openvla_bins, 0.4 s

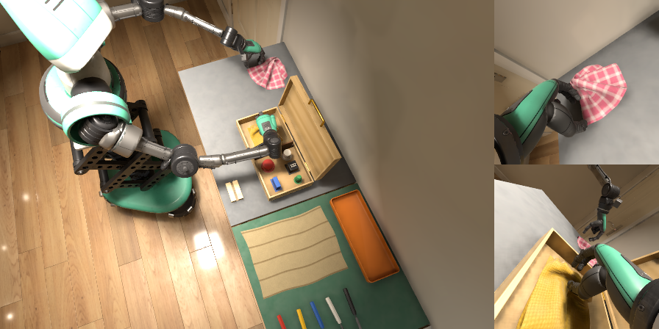R 68 -166 1357, 7 -6 100, -33 -94 -3, 29, tips 15 25 124, 24 69 125, 6 69 125, -10 41 63, -21 39 59. L 28 -462 1448, 0 38 93, -89 42 -17, 44, tips 15 -17 124, 24 -76 125, 6 -76 125, -10 -41 65, -21 -39 60. Base. Camera 1230, 0 -38 -93

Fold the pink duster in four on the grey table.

128 128 128 128 128 128 79 128 128 128 128 128 128 128 128 128 127 128 130 128 128 128 128 128 128 128 128 128 117 128 128 128 128 128 128 128 128 128 128 128 128 128 128 128 128 128 128
